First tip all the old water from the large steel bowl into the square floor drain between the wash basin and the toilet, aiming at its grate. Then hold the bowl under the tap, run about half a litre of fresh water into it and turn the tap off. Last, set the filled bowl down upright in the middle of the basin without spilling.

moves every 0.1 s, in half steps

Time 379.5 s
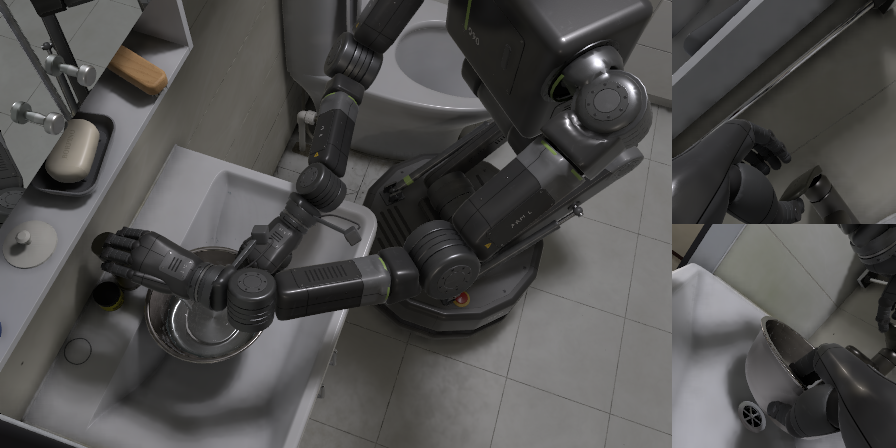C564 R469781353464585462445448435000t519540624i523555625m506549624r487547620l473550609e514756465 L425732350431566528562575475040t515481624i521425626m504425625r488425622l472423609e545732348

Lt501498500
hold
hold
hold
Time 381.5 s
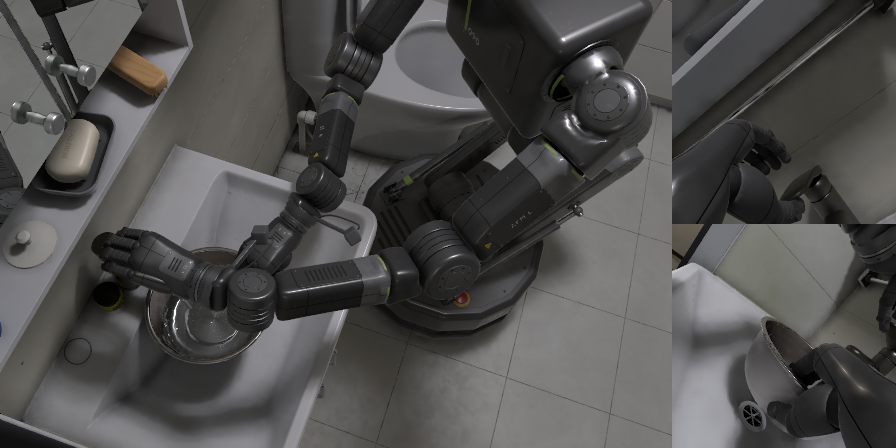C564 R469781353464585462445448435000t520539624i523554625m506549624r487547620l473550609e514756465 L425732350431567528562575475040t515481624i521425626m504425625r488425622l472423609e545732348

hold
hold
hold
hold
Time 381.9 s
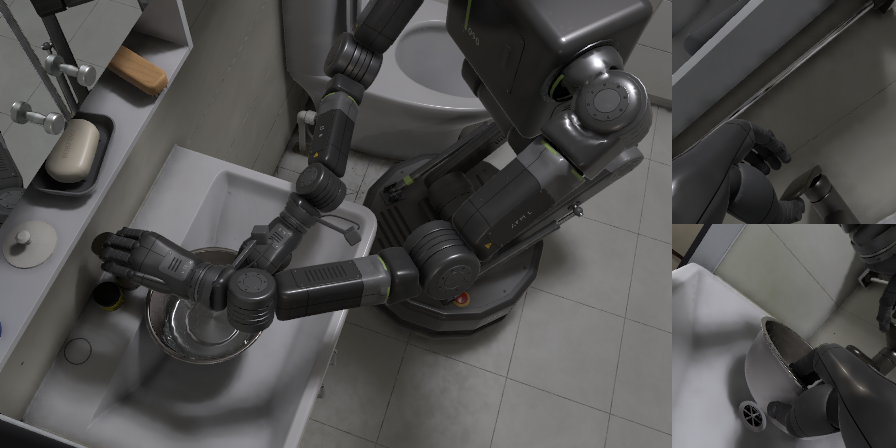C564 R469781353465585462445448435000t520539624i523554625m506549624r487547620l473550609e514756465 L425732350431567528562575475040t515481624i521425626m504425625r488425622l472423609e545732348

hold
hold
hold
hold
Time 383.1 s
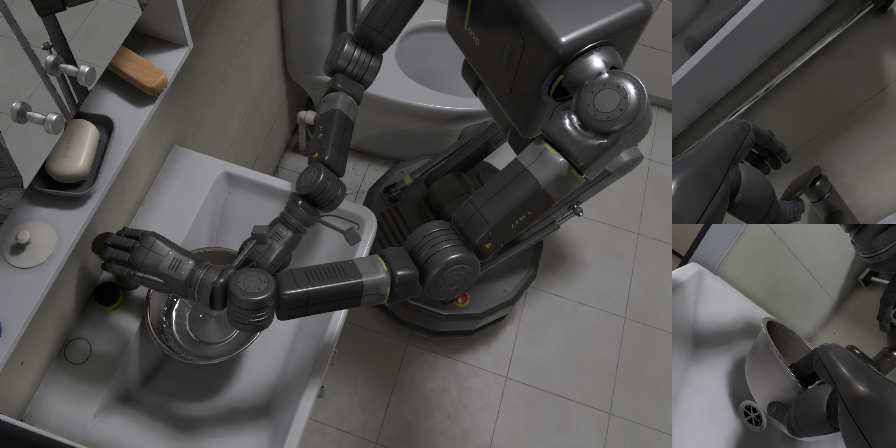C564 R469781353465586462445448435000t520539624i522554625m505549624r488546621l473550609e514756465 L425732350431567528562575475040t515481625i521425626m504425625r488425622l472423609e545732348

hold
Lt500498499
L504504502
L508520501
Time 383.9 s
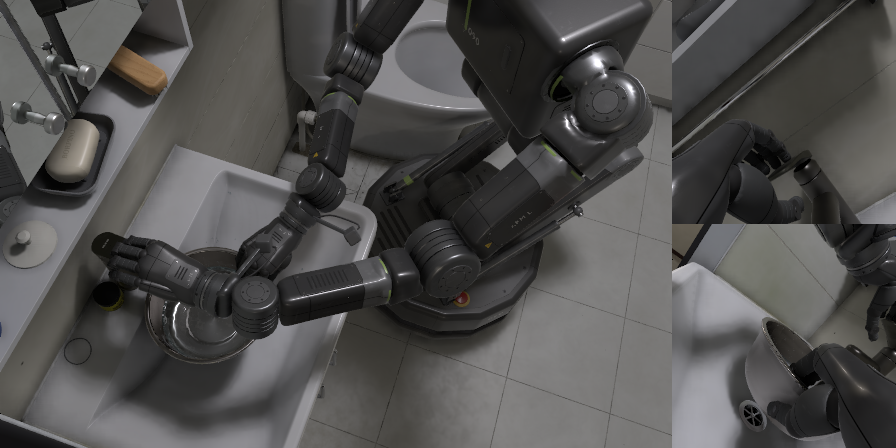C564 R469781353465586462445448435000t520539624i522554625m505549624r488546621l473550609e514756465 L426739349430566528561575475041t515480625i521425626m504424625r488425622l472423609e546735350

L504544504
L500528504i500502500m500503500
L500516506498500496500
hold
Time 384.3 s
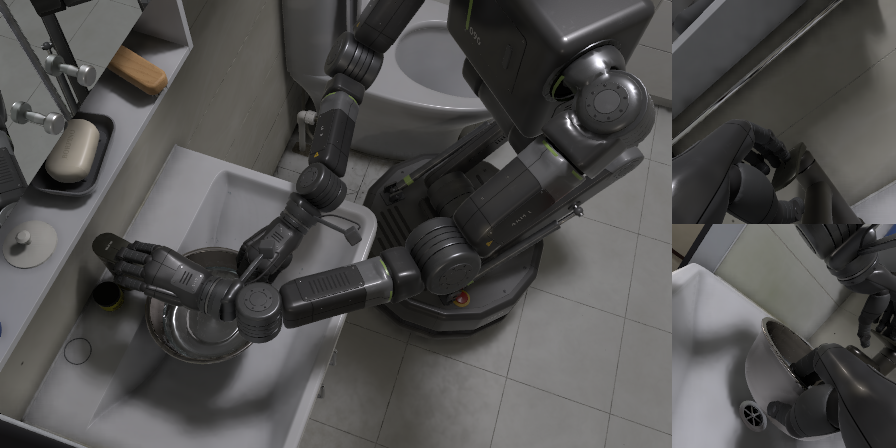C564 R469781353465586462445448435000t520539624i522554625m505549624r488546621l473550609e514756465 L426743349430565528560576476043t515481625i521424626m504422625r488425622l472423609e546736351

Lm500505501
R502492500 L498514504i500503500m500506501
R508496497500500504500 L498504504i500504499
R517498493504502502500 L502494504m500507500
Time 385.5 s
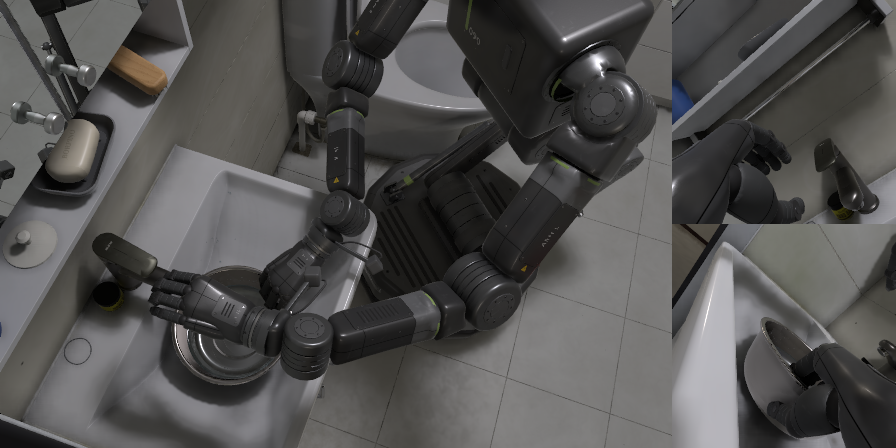C564 R479793348466591475439459432000t520539624i522554625m505549624r488546621l473550609e513751456 L445732331431567528562574475040t515481625i521426626m504426625r488425622l472423609e562738337

R500516502498500504500e494496494 L523464456
R502510504e494494496 L516474473
R500508504e492494495 L507488486
R500506504t501536480i497479490m499492495r501496498e492494495
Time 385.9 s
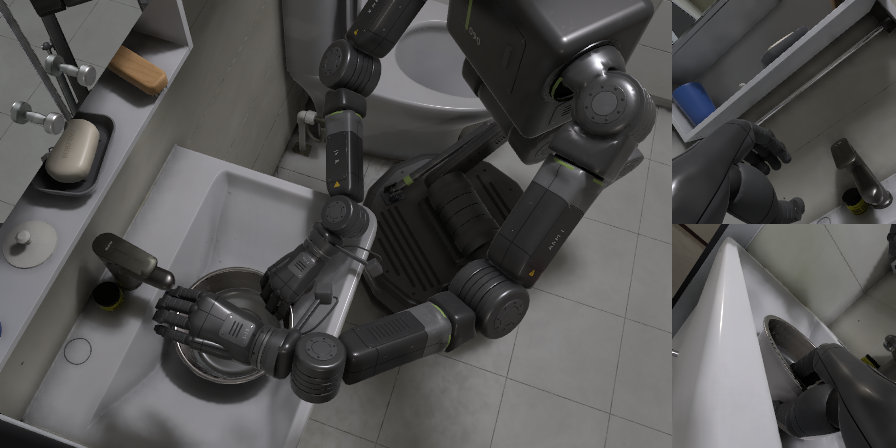C564 R479796348465590474440457433000t520540624i522555625m505549624r488546621l473549609e511750456 L449727324431567528562574475040t515481625i521426626m504426625r488425622l472423609e563735333

hold
hold
L502496504
hold
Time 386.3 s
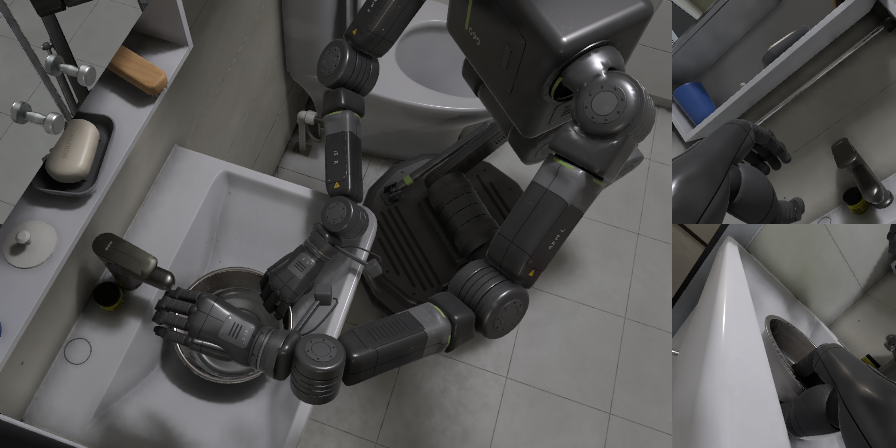C564 R479796348465590474440457432000t519541624i521555625m503549624r488546621l473549609e511749456 L449727324431567528562574475040t515481625i521426626m504426625r488425622l472423609e562735333

hold
R502494502498500502500
hold
hold
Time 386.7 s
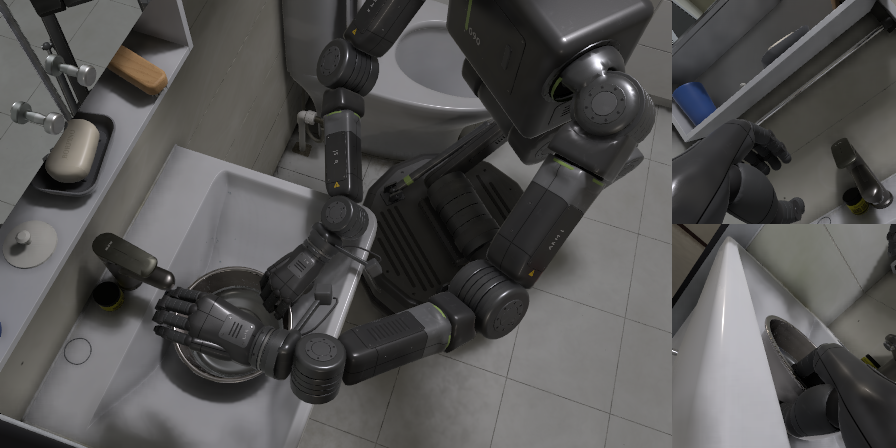C564 R479796348465590473440457433000t519541624i521555625m503549624r488546621l473549609e511749456 L449727324431567528562574475040t515481625i521426626m504426625r488425622l472423609e562735333

hold
R502494502
hold
hold
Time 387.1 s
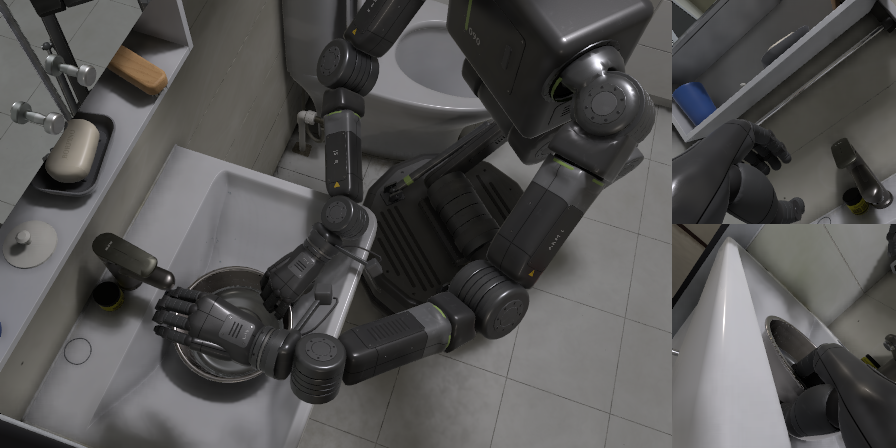C564 R479796348465590473440457433000t520541624i521555625m503549624r488546621l473549609e511749456 L449727324431567528562574475040t515481625i521426626m504426625r488425622l472423609e563735333

hold
R502494502
hold
hold
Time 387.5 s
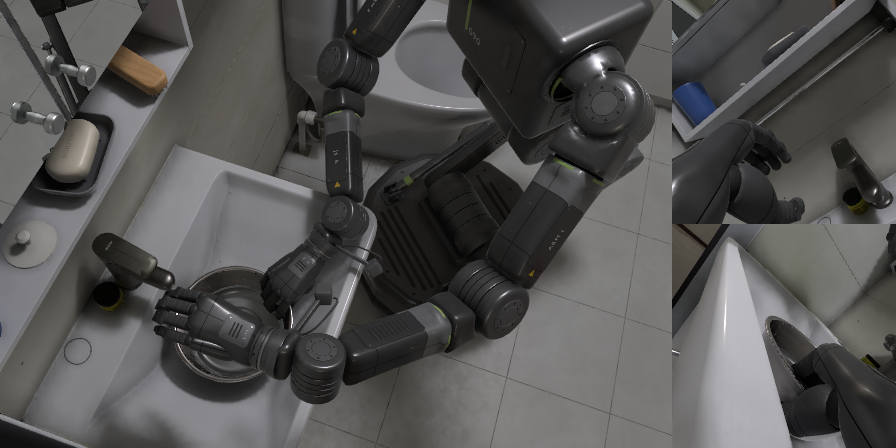C564 R479796348465590473440457433000t520541624i521555625m503549624r488546621l473549609e511749456 L449727324431567528562574475040t515481625i521426626m504426625r488425622l472423609e563735333

hold
R500498502500500500500t500531484i499482492m502494496r501498499l500499500
Rt500514495i500492497m501498499r500499500
Rt500499500i499500500m499500500r500501500l500501500
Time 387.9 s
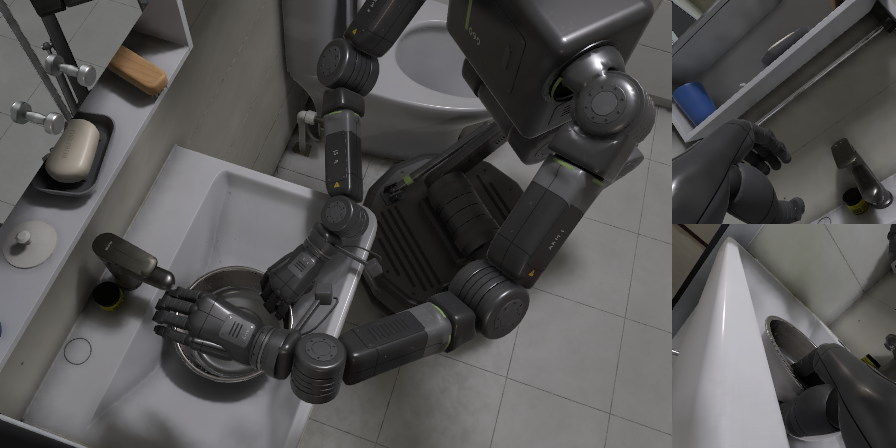C564 R479796348466590474440457432000t520540624i522555626m503549624r488546621l473549609e511749456 L449727324431567528562574475040t515481625i521426626m504426625r488425622l472423609e563735333

Ri499501500m499501500l499502500
Rt500499500i500502500m499502500r500502500
Rt500499500i500502500m500503500r500503500l500503500
Rt499496500i500504500m500505500r500505500l500505500
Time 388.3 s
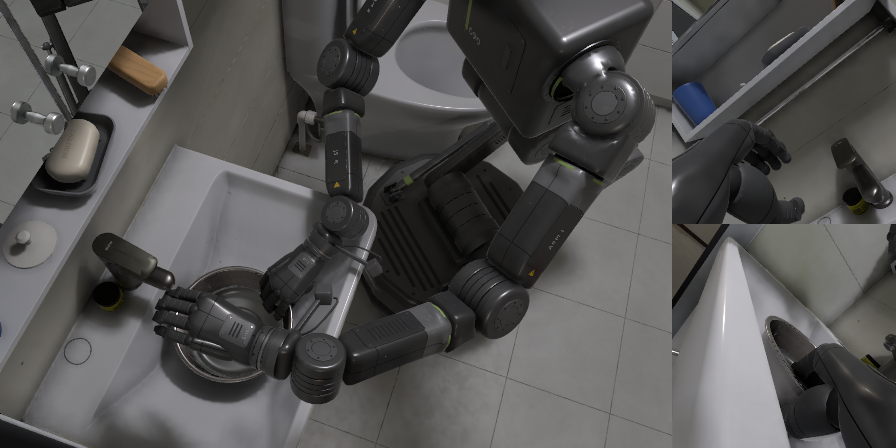C564 R479796348465590474440457433002t520538625i521558626m502551624r488548621l473551609e511749456 L449727324431567528562574475040t515481625i521426626m504426625r488425622l472423609e562735333

Rt497489499i500510499m500513500r500515500l500517501
Rt496485500i500514500m500516501r500521501l499519500
Rt497483500i500516500m501518501r500521501l499518500
Rt498489500i500509500m502513501l500512499
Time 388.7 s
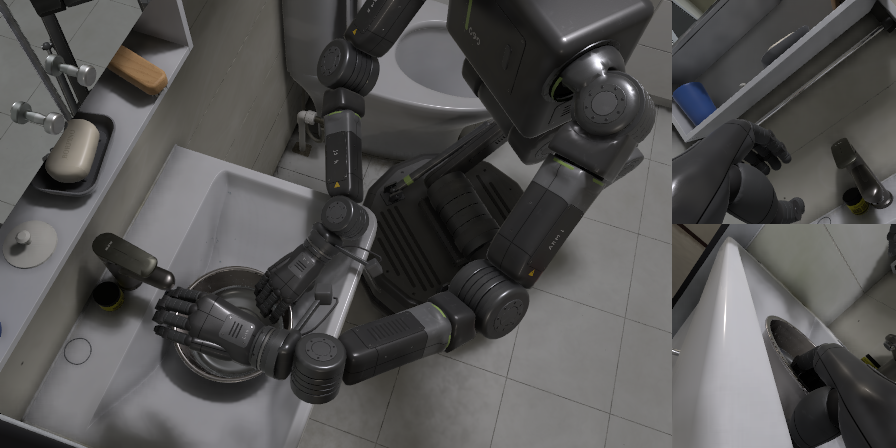C564 R479796348465590474440457433032t517523625i521572626m502568625r488569622l472571610e511749456 L449727324431567528562574475040t515481625i521426626m504426625r488425622l472423609e562735333

Rr500507500l501507500
hold
Rt499500500
Rt499500500
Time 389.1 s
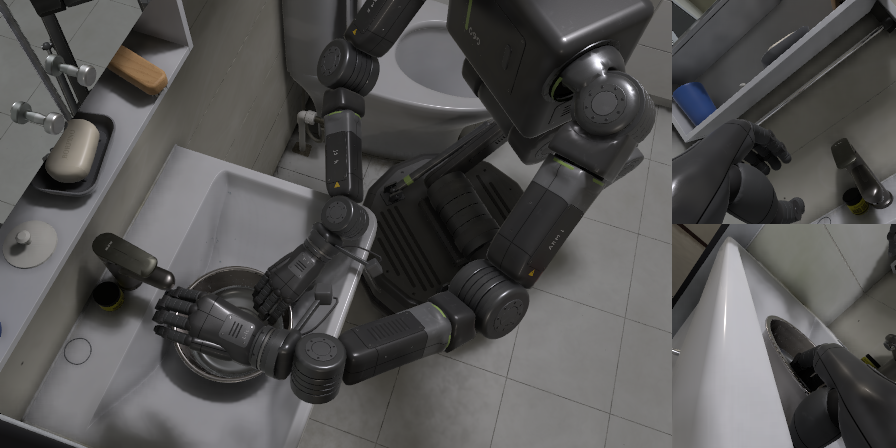C564 R479796348465590474440457433043t516518624i521576625m504576625r488576622l473578609e511749456 L449727324431567528562574475040t515481625i521426626m504426625r488425622l472423609e562735333

R502492502
R502486504502502498500e486490499
R504468506e474480502
R505450510e467478508
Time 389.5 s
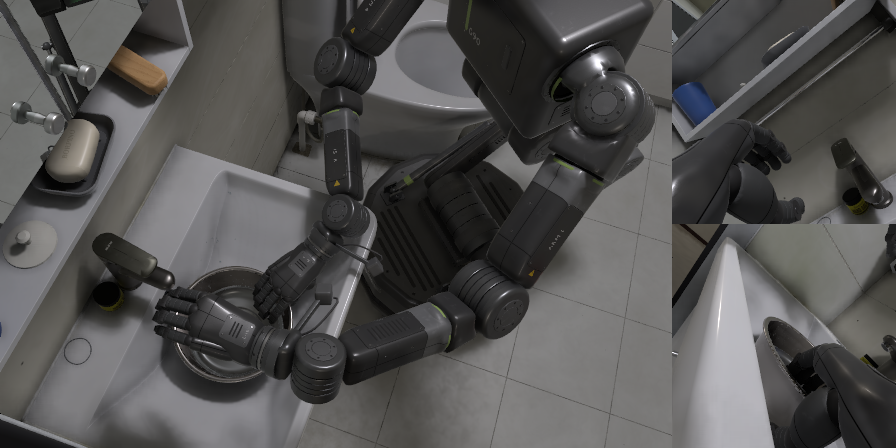C564 R479794348466590475439458433043t515518624i521576625m504576625r488576622l473578610e508748456 L449727324431567528562574475040t515481625i521426626m504426625r488425622l472423609e562735333

R509432513e471482514
R511424517e475486516
R517414519e475484516
R518408523e475482514
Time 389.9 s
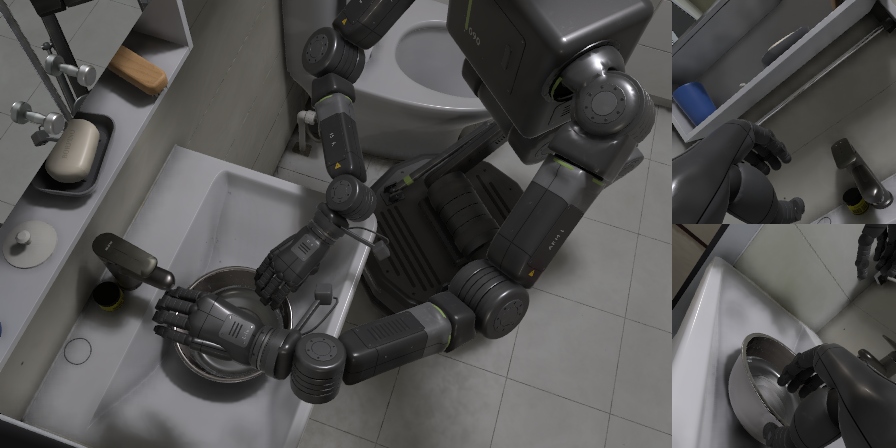C564 R481780351466590475439458433043t515518624i521576625m504576625r488576622l473578610e503745459 L449727324431567528562574475040t515481625i521426626m504426625r488425622l472423609e562735333

R520414523e477484510
R519424521e481486507
R513446515
R509464511
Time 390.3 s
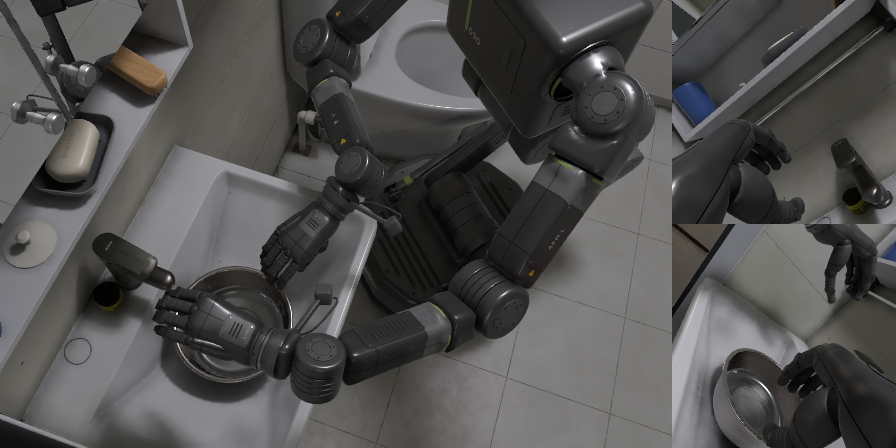C564 R485765355466590475439458433043t515518624i521576625m504576625r488576622l473578610e499742461 L449727324431567528562574475040t515481625i521426626m504426625r488425622l472423609e562735333

R506482506
hold
hold
hold
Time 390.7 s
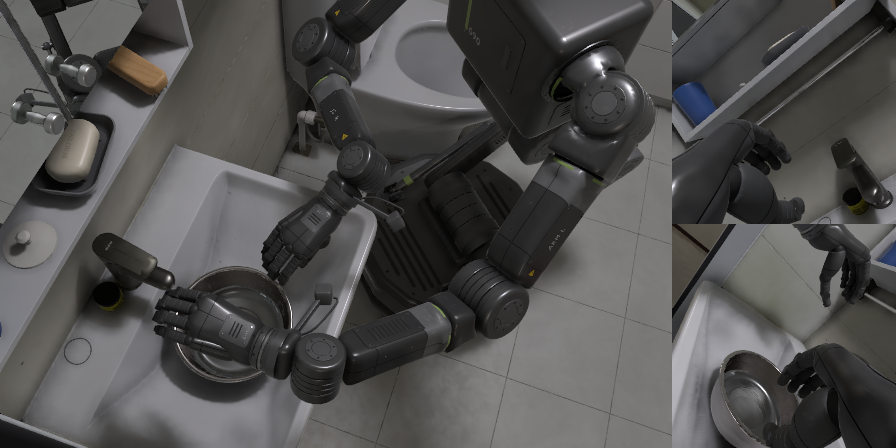C564 R486763355466591475439458433043t515518624i521576625m504576625r488576622l473578610e499742461 L449727324431567528562574475040t515481625i521426626m504426625r488425622l472423609e562735333

hold
hold
R500496502
R500494502
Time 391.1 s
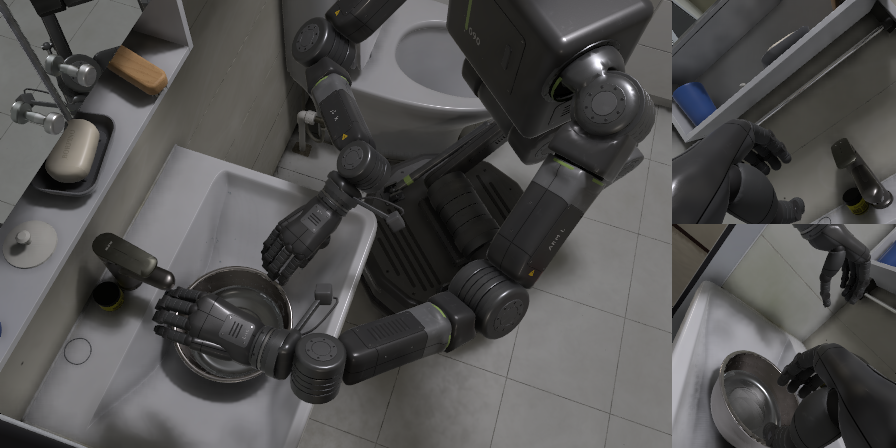C564 R486763355466591475439458433043t515518624i521576625m504576625r488576622l473578610e499742461 L449727324431567528562574475040t515481625i521426626m504426625r488425622l472423609e562735333

hold
hold
hold
hold
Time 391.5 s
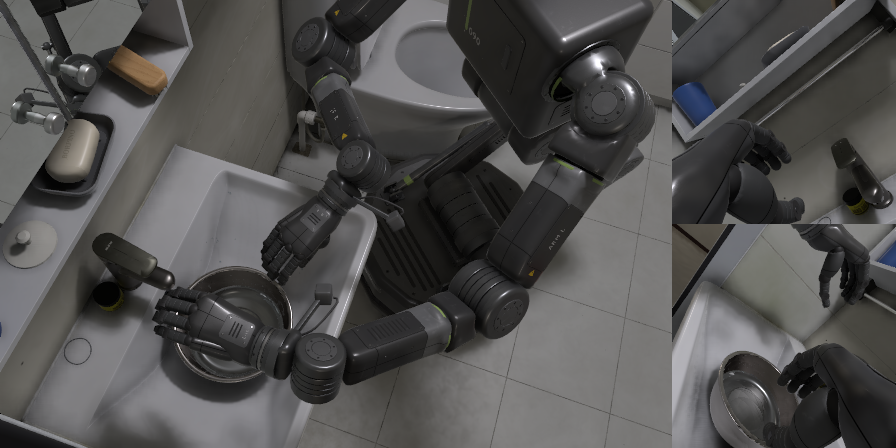C564 R485763355466591475439458433043t515518624i521576625m504576625r488576622l473578610e499741461 L449727324431567528562574475040t515481625i521426626m504426625r488425622l472423609e562735333

hold
hold
hold
hold
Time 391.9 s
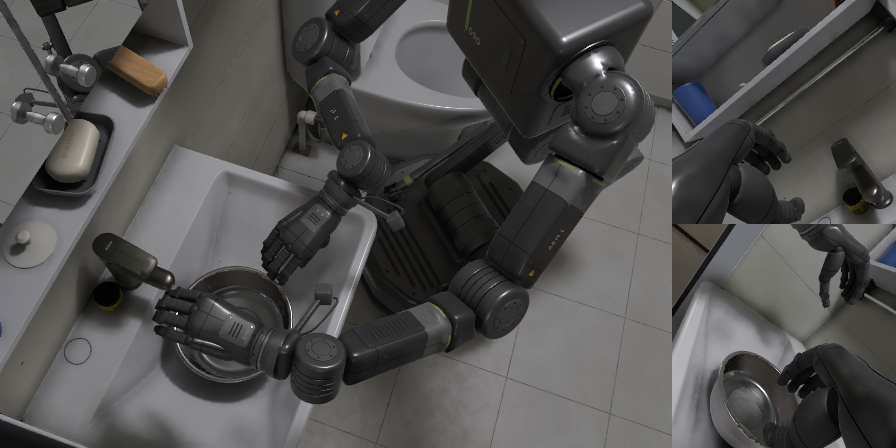C564 R485763355466590475439458433043t515518624i521576625m504576625r488576622l473578610e499741461 L449727324431567528562574475040t515481625i521426626m504426625r488425622l472423609e562735333

hold
hold
hold
hold
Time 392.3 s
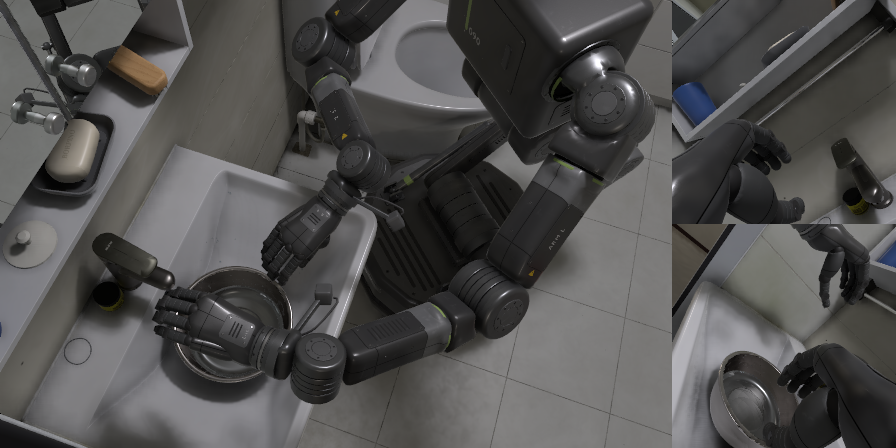C564 R485763355466590475439458433043t515518624i521576625m504576625r488576622l473578610e499741461 L449727324431567528562574475040t515481625i521426626m504426625r488425622l472423609e562735333

hold
hold
hold
hold
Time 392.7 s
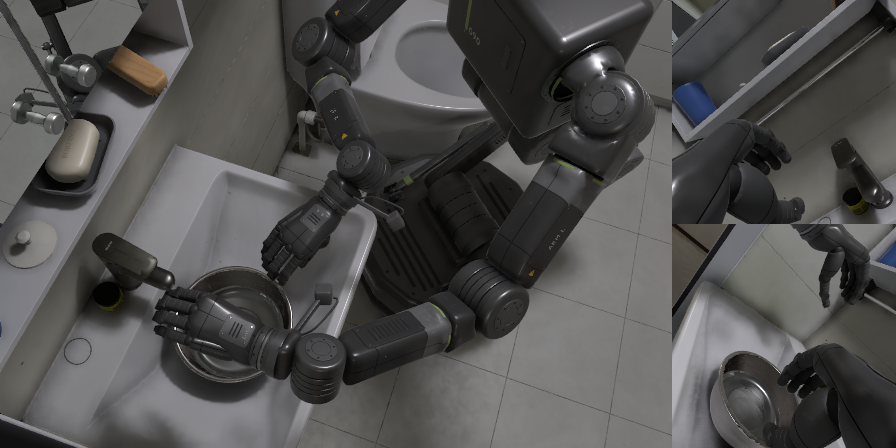C564 R485763355466591475439458433043t515518624i521576625m504576625r488576622l473578610e499741461 L449727324431567528562574475040t515481625i521426626m504426625r488425622l472423609e562735333

done
